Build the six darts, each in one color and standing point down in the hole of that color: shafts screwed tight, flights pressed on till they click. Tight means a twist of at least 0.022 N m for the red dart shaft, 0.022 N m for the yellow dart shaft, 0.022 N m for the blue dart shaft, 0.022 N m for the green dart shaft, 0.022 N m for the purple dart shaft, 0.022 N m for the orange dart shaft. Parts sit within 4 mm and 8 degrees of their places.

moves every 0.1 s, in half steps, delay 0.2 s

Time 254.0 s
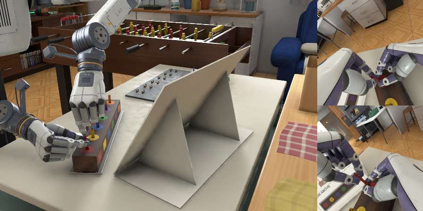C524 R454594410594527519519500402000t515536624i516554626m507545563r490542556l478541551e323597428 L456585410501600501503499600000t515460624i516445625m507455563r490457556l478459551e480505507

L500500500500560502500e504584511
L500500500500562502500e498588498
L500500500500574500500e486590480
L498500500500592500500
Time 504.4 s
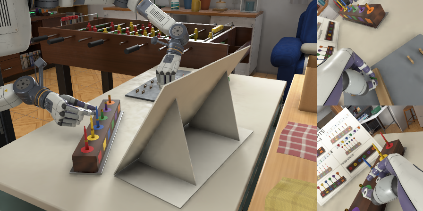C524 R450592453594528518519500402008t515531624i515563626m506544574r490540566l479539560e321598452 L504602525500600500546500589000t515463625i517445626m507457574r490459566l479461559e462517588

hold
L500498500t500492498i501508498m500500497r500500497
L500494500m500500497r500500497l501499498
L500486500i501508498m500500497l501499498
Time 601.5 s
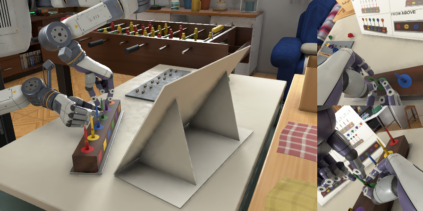C524 R455594455594528518519500402004t516532623i516559625m506544568r490542561l479540555e327599453 L458586455502600500405502469004t515467624i516439625m506457574r490460566l478460559e481514509

Rm500500502
Rm500500502
Rm500500502l500500501
Rm500500502r500500501
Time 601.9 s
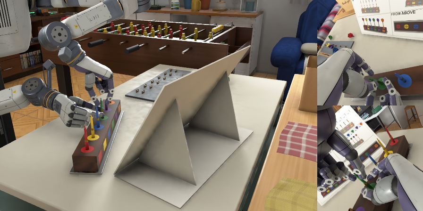C524 R455594454594528518519500402009t516530624i515564626m506544571r490540565l478540558e327599453 L458585455502600500405502469004t515467624i516439625m506457574r490460566l478460559e481514509

Rm500500502
Rl500499501
Rm500500502
Rm500500501
hold
Rl501500500
hold
Rt500505500i501494500
hold
Rt500505500i501493500
Rt499505500i500493500
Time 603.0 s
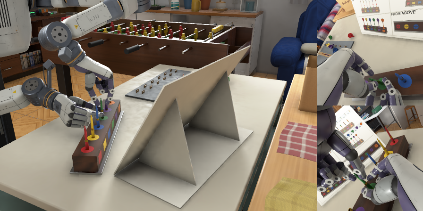C524 R455594454594528518519500402007t516531625i515563626m507544574r490540566l479539559e327599453 L458585455502600500405502469004t515467624i516439625m506457574r490460566l478460559e481514509

Rt499505500i500494500
Rt500503500
Rt500504498i501493497r500500499
Rt501509496i502490496m500500497r500500497l500500498
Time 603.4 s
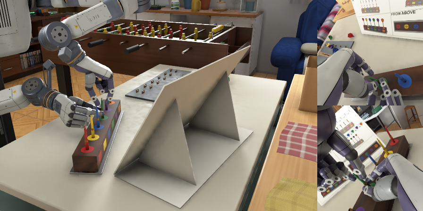C524 R455594454594528518519500402000t515536625i516556627m506544574r490540566l479539559e327599453 L458585455502600500405502469004t515467624i516439625m506457574r490460566l478460559e481514509

Rt501511496i502489496
Rt502512496m500500497r500500497l501500497
Rm500500497r500500497
Rm500500497r500500497l501501498
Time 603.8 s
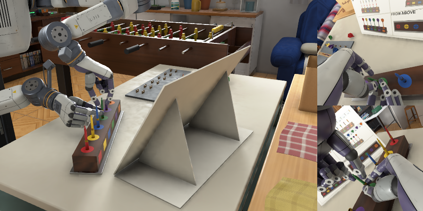C524 R455594454594528518519500402000t515536624i516554626m507544572r490540564l479539558e327599453 L458585455502600500405502469004t515467624i516439625m506457574r490460566l478460559e481514509

R502500500t501510497m500500497r500500497l500500498
hold
Rm500500497r500500497l500500498
L498500502e500492498
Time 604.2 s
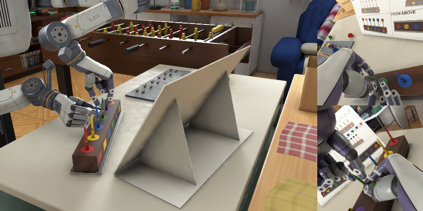C524 R455594454594528518519500402000t515537624i516554626m507544569r491540561l479540555e327599453 L458585455502600500405502469004t515467624i516439625m506457574r490460566l478460559e481514509

R500500498 Le500488498
Rt502510497m500500497r499501498l500501498 L498500502
L498500502e500490498
Rt502507498i501493498m500501498
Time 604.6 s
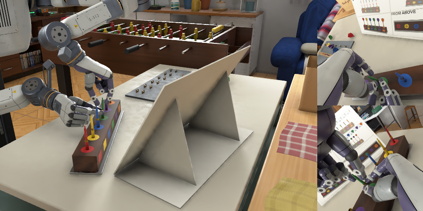C524 R455594454594528518519500402000t515537624i516554626m507544566r491540558l479540553e327598453 L458585455502600500405502469004t515467624i516439625m506457574r490460566l478460559e481513509

Rm500501500r500502500l500501500
Rt501505499i500496499m500500501r500502501
Ri501495498m500500502l500500502
R500500500t502507498i501494498
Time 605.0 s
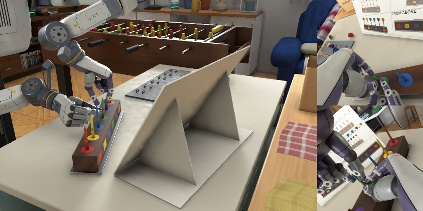C524 R455594454594528518519500402000t515537624i516553626m507545563r490541557l478541552e326598452 L457585456502600500405502469004t515467624i516439625m506457574r490460566l478460559e481512508

Rt502508497i501493497l500500501 L502500500
R500500500t502505499i501496499
Rm500499501r500500501l501500500
Rt501505499
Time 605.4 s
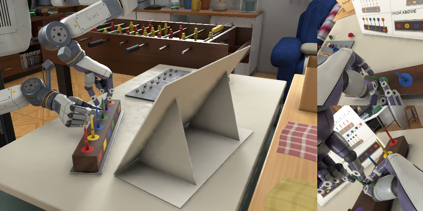C524 R455594454594528518519500402000t516538624i516553626m507545565r490542558l478541553e326598452 L458585456502600500405502469004t515467624i516439625m506457574r490460566l478460559e481512508

Rt501506498i500494498
Rt502507498i501494498
Rt502508498i501493498r500500499 L504500501
hold
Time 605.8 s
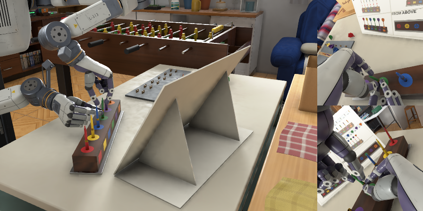C524 R455594454594528518519500402000t516538624i517553626m507544566r490542559l479541553e326598452 L458585455502600500405502469004t515467624i516439625m506457574r490460566l478460559e481512508

hold
L502502500
Rr500500501
hold
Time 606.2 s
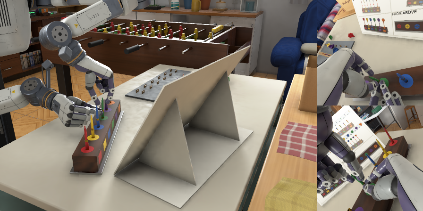C524 R454594454594528518519500402000t516539624i517551626m507544566r490542558l479541553e326598452 L458585456502600500405502469004t515467624i516439625m506457574r490460566l478460559e481512509

hold
L500500502
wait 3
Lt500495500i500504500
Rl500500501
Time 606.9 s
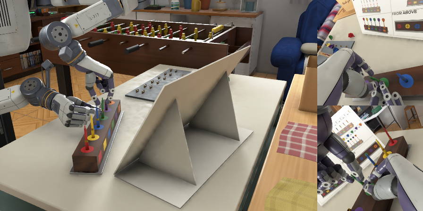C524 R454594454594528518519500402000t516540624i517550625m507544566r490542559l479541553e326598452 L458585456502600500405502469004t515467624i516439625m506457574r490460566l478460559e481512509

Rt500505498i501495498m500500501 Lt500495500i500504500
Lt500495500i501504500
Lt500500499i500504501
Rt500506498i501494498 Lt500500499i500504500
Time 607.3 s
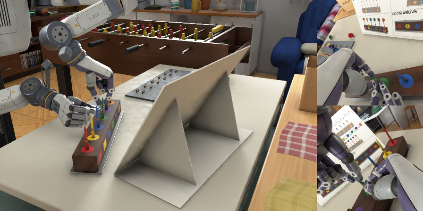C524 R454594454594528518519500402000t516541624i517550625m507544567r490542559l478541554e326598452 L458585456502600500405502469000t515463625i516443625m506457574r490460566l478460559e481512509

Lt500496499i500502499
Lt501491498i501505497m500500499r500500499
Lt501486496i501509496m500500497r500500497l501500498
Lt502485496i502511496
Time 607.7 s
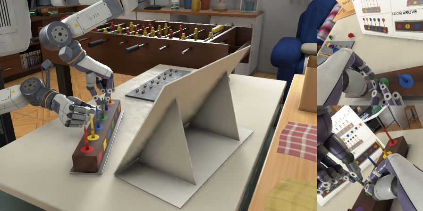C524 R454594454594528518519500402000t515541623i517550625m507544567r490542559l478541554e326598452 L458585456502600500405502469000t515463624i516445626m506456574r490460566l478460559e481512509

L502500502500518500500m500500497r500500497l501499497
L502500502500560500500t502487496i502511496m500500497r500500497
L505500503502592500500m500500497l500500498e511466563
L505500503502606500500m500500497r500500497l500500498
